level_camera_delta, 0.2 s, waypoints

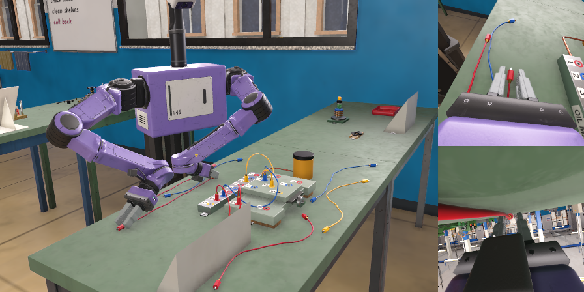R -318 586 1162, -49 50 -72, 83 0 -56, 26. L -46 585 1561, 49 50 72, 83 0 -56, 26. Base. Camera 605, -1 29 96, 100 3 0

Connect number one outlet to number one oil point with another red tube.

R500501500500500500500 L500501500500500500500 B500500500
